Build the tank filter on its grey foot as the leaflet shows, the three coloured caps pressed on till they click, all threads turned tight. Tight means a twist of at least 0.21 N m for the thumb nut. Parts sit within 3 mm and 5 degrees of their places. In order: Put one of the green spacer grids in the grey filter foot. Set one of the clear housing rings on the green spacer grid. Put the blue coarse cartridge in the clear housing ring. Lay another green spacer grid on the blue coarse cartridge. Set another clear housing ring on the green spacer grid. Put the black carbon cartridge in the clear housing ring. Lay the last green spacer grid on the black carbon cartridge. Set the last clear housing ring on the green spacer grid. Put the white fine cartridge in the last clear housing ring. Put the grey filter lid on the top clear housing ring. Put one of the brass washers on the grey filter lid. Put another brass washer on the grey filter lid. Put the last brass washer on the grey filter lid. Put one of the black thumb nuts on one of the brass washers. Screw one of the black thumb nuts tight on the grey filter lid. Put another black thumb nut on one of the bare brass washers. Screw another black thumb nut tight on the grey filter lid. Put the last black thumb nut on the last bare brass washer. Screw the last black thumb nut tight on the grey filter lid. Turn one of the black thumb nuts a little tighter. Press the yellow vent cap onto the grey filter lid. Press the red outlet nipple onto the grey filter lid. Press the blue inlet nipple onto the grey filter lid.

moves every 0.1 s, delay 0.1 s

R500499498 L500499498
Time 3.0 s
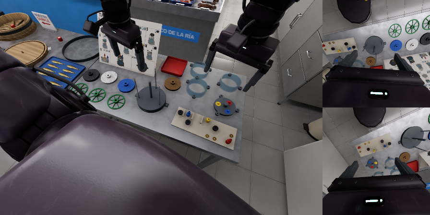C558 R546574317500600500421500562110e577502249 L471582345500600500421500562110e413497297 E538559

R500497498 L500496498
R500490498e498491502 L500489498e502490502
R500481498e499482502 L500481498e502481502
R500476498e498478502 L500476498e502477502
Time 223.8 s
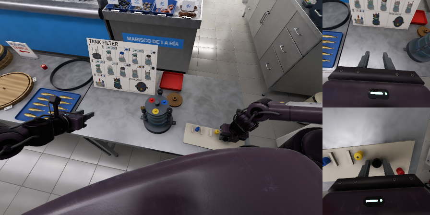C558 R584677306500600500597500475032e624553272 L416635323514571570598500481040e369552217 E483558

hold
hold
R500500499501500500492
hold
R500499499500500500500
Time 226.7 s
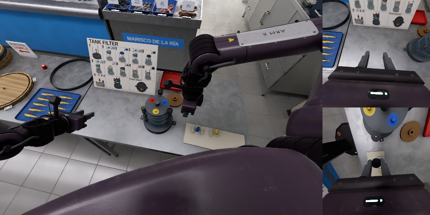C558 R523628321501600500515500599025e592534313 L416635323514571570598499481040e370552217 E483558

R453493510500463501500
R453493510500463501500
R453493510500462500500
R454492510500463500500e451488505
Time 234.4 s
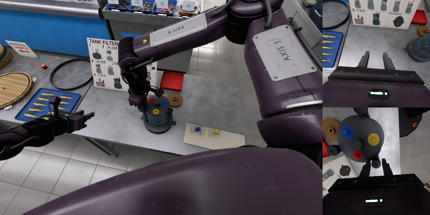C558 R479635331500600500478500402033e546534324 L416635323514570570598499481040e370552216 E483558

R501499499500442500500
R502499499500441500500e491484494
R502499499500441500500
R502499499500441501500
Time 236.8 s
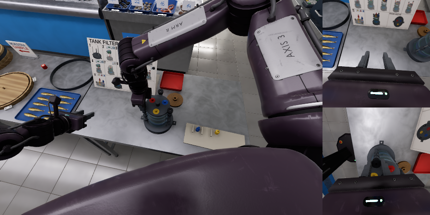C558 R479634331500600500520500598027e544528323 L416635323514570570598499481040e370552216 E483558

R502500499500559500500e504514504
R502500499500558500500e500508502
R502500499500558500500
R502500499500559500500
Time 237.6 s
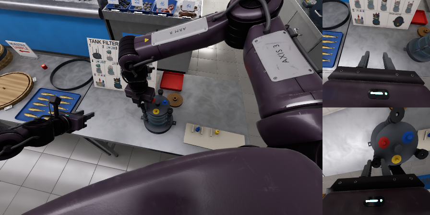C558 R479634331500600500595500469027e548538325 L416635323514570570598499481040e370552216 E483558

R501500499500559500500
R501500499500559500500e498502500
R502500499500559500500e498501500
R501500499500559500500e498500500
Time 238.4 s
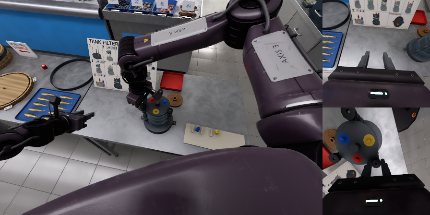C558 R478635331500600500440500420027e547538325 L416635323514570570598499481040e370552216 E483558

R501500499500539500507
R502500499500520500500
R502500499500508500500
hold
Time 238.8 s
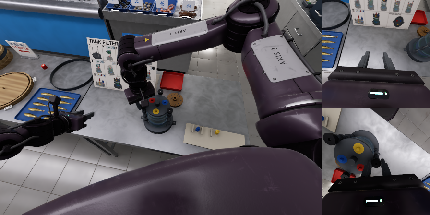C558 R478634331500600500409500459029e548541326 L416635323514570570598499481040e370552216 E483558

hold
R501499500
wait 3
R501499499500475500500
R502499499500450500500e495487498
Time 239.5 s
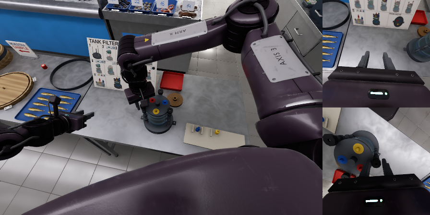C558 R478635331500600500409500459034e548541326 L416635323514570570598499481040e370552216 E483558

R502499499500442500500
R501499499500441500500e494486497
R501500498500441500500
R501499499500441500500e492483495
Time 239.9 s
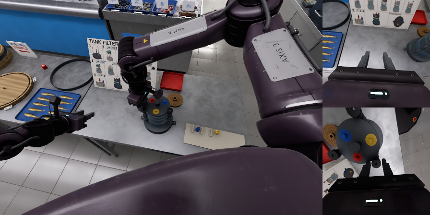C558 R478635331500600500467500406034e546535325 L416635323514571570598499481040e370552216 E483558

R502499499500441500500
R502499499500441500500
R501500499500441500500e491484494
R501500500500441500500
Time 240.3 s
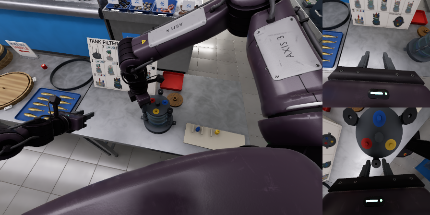C558 R479634331500600500553500415034e544528323 L416635323514570570598499481040e370552216 E483558

R502499499500441500500
R501499499500442500500
R501499500500442501500e493492495
R501499499500441501500e497499499
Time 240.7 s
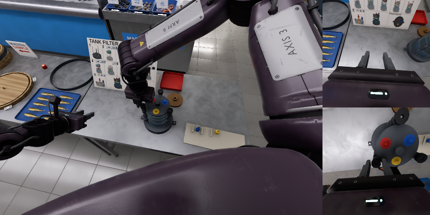C558 R479635331501600500599499489034e540522320 L416635323514570570598499481040e370552216 E483558

R502499499500441500500
R502499499500441500500e497499499
R502499499500441500500e500505502
R501500499500441500500e499504502
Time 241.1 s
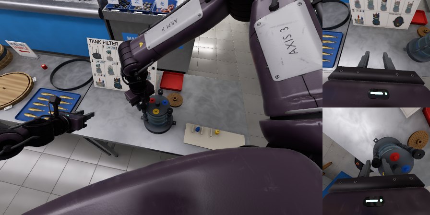C558 R478635331500600500570500571034e539520319 L416635323514570570598499481040e370552216 E483558

R501499500500441500500e497501500
R501500499500442500500e499501500
R501499499500442500500e497499499
R502499499500444500484e498500500
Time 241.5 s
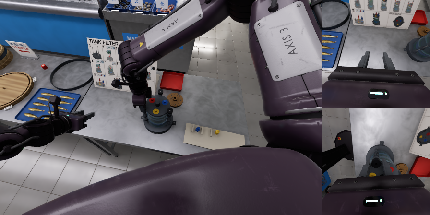C558 R479635331500600500489500599034e539520319 L416635323514571570598499481040e370552216 E483558

R502499499500461500500e501505502
R502500499500484500500e503509504
R501500499500517500500
R501500499500545500500
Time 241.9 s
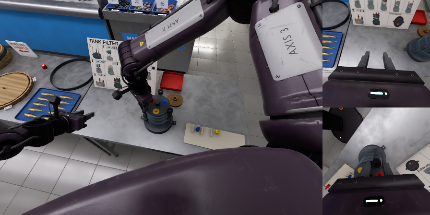C558 R479634331500600500437500577034e540521320 L416635323514570570598499481040e370552216 E483558

R501500499500557500500
R501500499500559501500
R501500499500559501500
R501500499500559500500
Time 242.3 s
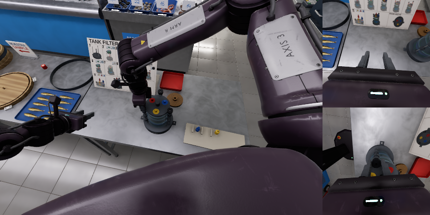C558 R478635331500600500509500600027e543528323 L416635323514570570598499481040e370552216 E483558

R502500499500559500500e503514504
R502500499500559500500e501508502
R501500499500559500500
R501500499500559500500
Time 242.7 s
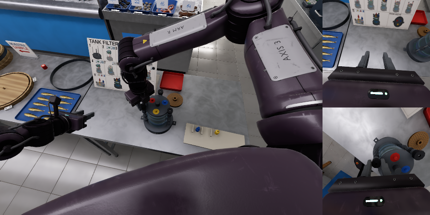C558 R479635331500600500584500555027e546534324 L416635323514570570598499481040e370552216 E483558

R501500499500559500500e501511502
R502500499500559500500e499501500
R502500499500558500500e499500500
R502500499500559500500e499500500
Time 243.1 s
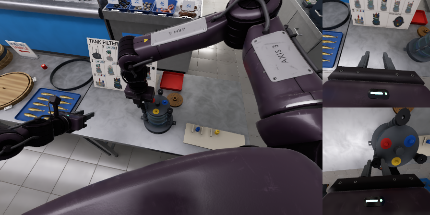C558 R478635331500600500595500469027e547538325 L416635323514570570598499481040e370552216 E483558

R502500499500559500500e498502500
R501500499500559500500e498501500
R501500499500559500500e497502500
R501500499500559500500e497500500
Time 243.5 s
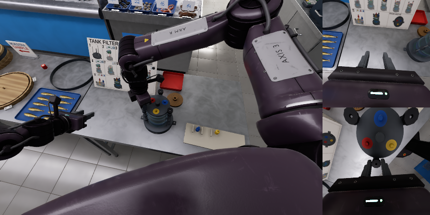C558 R479635331500600500535500406027e547538325 L416635323514570570598499481040e370552216 E483558

R502500499500559500500e498501500
R502500499500559500500e498500500
R502500499500559500500
R502500499500556500510e498510501
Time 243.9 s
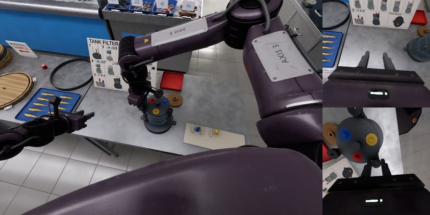C558 R479635331500600500449500414027e547538325 L416635323514570570598499481040e370552216 E483558

R502500499500539500506
R502500499500520500500
R501499499500508500500
hold
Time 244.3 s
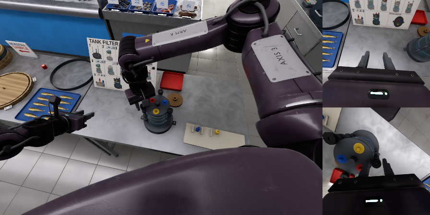C558 R479635331500600500409500458037e548541326 L416635323514570570598499481040e370552216 E483558

hold
hold
hold
hold
R501500499500475500500
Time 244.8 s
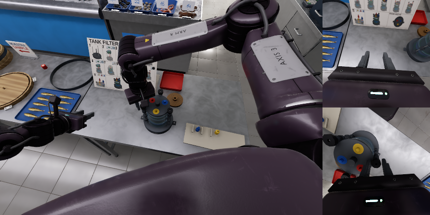C558 R479635331500600500409500459033e548541326 L416635323514570570598499481040e370552216 E483558

R501500499500450500500e494489498
R501499499500442500500
R502499499500442500500e494486497
R502499499500441500500
